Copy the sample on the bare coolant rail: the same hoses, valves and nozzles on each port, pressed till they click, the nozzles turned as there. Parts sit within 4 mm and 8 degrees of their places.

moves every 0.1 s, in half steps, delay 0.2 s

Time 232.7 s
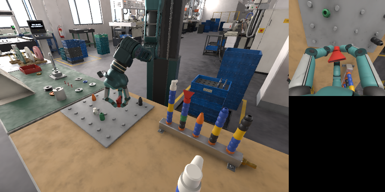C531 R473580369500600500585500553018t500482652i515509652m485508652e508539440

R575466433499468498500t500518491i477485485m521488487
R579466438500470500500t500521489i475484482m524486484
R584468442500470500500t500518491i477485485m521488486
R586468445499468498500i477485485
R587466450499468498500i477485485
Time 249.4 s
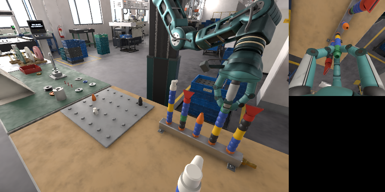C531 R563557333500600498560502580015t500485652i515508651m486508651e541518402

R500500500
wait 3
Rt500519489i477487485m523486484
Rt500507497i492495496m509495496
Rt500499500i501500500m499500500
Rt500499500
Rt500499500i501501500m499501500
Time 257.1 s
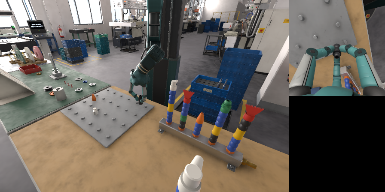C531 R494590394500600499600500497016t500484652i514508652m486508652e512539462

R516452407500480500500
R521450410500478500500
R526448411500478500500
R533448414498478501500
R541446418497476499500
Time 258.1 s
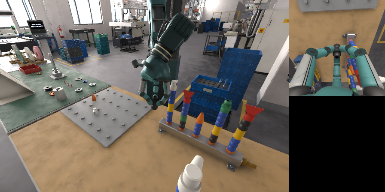C531 R513561347500600500591500540016t500484652i514508652m486508652e519531414

R583448462500476500500
R586450470500478500500
R589452475499478498500
R593454480499478498500
R595458483500478500500
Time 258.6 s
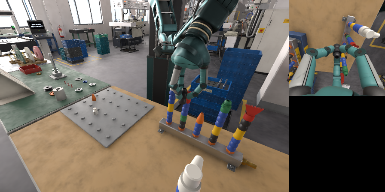C531 R533548338500600500582500557016t500484652i514508652m486508652e527524404

R596462485500480500500
R596468487499480498500
R576486491499484498500
R553502495499488498500
R527506496t500519490i476486484m523487485
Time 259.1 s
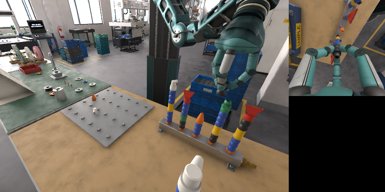C531 R558538334500600500569500572016t500484652i514508652m486508652e541514397

Rt500518491i478486485m521487486
R498500501500500500500
R498500501
R500502500
R498514501
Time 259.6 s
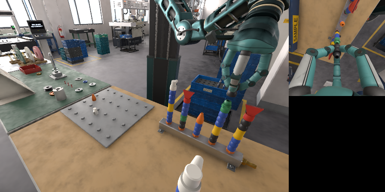C531 R563539333500600499567500575016t500484652i514508652m486508652e545512397

R497528502
R497530499501500502500
R499522498
R500516500
R499514503
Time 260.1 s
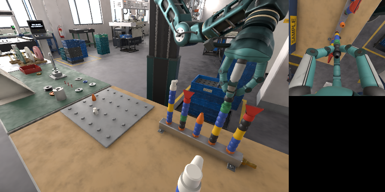C531 R563545333499600500567501575016t500484652i514508652m486508652e544514398

R501512502
R500512500
R498514501t500519490i476485484m523486485
R497516502t500521488i474484481m525485482
Rt500524486i471482478m528483479
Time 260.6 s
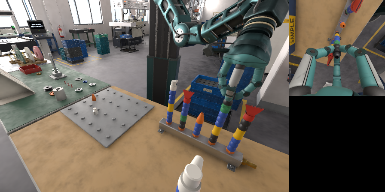C531 R563547334499600499567501575015t500484652i514508652m486508651e543515399

Rt500525485i470482477m529483478
R500514500i470482477
Ri470482477
R501502497500500500500
hold
hold
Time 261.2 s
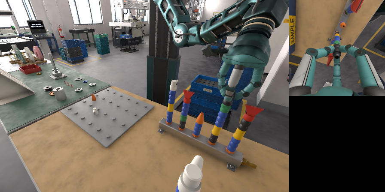C531 R563547334499600499567501575015t500484651i514508652m486508651e543515399

hold
hold
R500500500
hold
hold
hold
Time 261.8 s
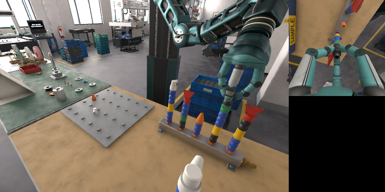C531 R563547333500600499567501575015t500484651i514508652m486508651e543515399

hold
Rt500521488i474484481m525485482
Rt500509496i488493494m511493494
Rt500499500i500500501m500500501
Rt500499500i501500500m499500500
Rt500499499i501501499m499501499
Rt500499499i501501499m499501499
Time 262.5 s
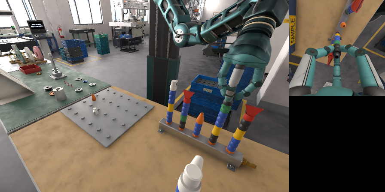C531 R563547333500600499567501575019t500482652i515509653m484509652e543515399

Rt500496500i504502500m497502500
Rt500493501i506504501m494503501
Rt500495501m496503501
hold
R500498500t500499500
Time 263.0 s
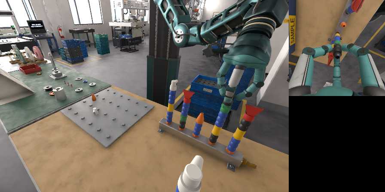C531 R563547333499600499567501575032t500476652i521512653m479512652e543515399

R500482500
R498458501503500501500
R486436500503504501500
R466422497500512500500
R434442489500522500500
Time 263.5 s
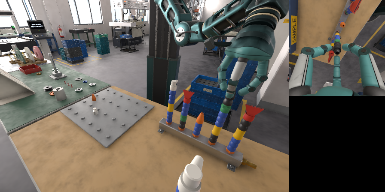C531 R562541333499600500567500574033t500475652i522513653m479512652e544513398

R408478486500530500500
R395510485500534500500
R392526485500534500500t500498500i501501499m498501500
R396532487500534500500t500496500i503502499m496502500
R399538492501534502500i503502500
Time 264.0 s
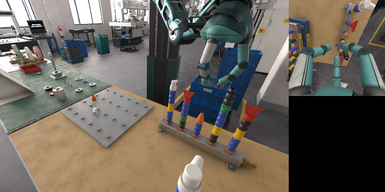C531 R538534330500600499584500554034t500474652i522513653m478513652e534512392

R400542496501536502500
R401544500500536500500
R401546505498536501500
R401546508498536501500
R401546515500536500500
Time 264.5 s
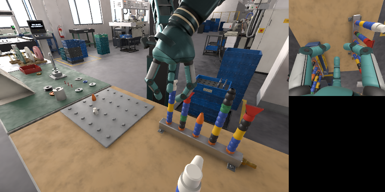C531 R512545329500600500597500523041t500471652i525514652m475514652e521516393

R404546523500536500500
R406546529500536500500
R407546535498538501500
R410548543499538503500
R415548549501536502500
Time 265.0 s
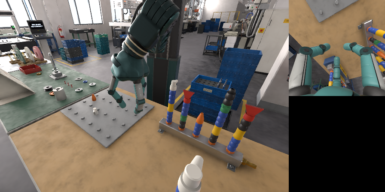C531 R486558335500600499599500489041t500471652i525514652m475514652e508520397

R418546554500536500500
R422546559500536500500
R425546564500536500500
R427544567500536500500
R430544570501536502500
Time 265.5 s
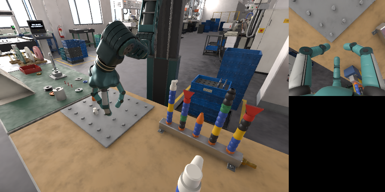C531 R464571350500600499590499457041t500471652i525514652m475514652e499525405

R432544574501534502500
R436542576500534500500
R438542579500534500500
R438542579501532502500
R441542580501532502500
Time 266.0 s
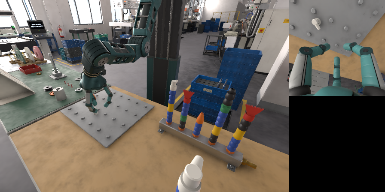C531 R448581368500600499574499432041t500471652i525514652m475514652e493528413

R450534568500528500500
R465526551500520500500
R480514528501512502500
R492504510501504502500
hold
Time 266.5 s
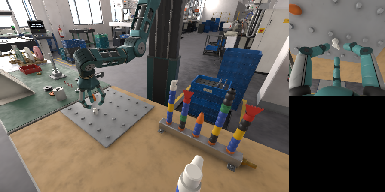C531 R435591386500600499555499416041t500471652i525515652m475514652e487530422

hold
R501520497
R501540497
R501554497
R499558498
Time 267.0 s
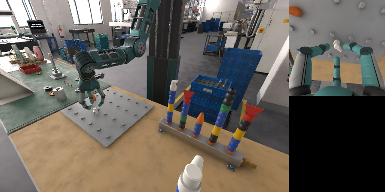C531 R435593386500600500555500416041t500471652i525515652m475514652e487530422

R500544500
R500524500
R500510500
hold
hold
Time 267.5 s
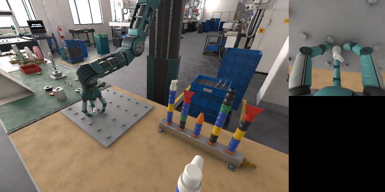C531 R434604386500600500555500416041t500471652i525515652m475514652e485529419

Rt500502500i498499500m502499500
Rt500505500i496498500m504498500
hold
Rt500505500i496498500m504498500
Rt500505500i496498500m504498500
Rt500505500i496498500m504498500
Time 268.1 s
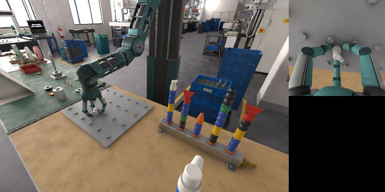C531 R434604386500600500555500416033t500476652i522513652m478513652e485529420

Rt500505500i496498500m504498500
Rt500505500i496498500m504498500
Rt500505500i496498500m504498500
Rt500504498i494497497m506497497
Rt500514492i482489489m518490489
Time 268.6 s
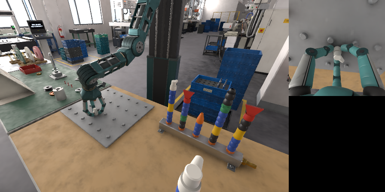C531 R434604386500600500555500416022t500482653i518510653m483510653e485529420

Rt500523486i471483479m528484479
Rt500525485i469482477m530482477
Rm530483478
Rt500523486
hold
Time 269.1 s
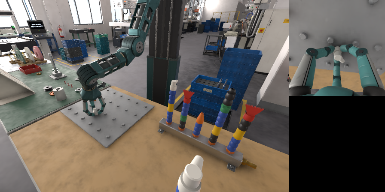C531 R434604386500600500555500416018t500485651i516509652m485509651e485529420

hold
R505482497500498500500
R513464491500492500500
R536458478500480500500
R557460466500470500500
R566460459500464500500
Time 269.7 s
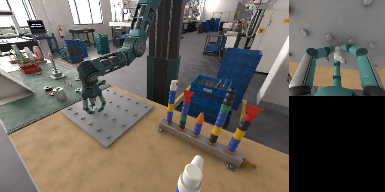C531 R438598383500600499561500420018t500485651i516509652m485509651e489531421

R567460456500462500500
R567460456502462499500
R565460457502464499500
R566460459499464498500
R568460461499462498500
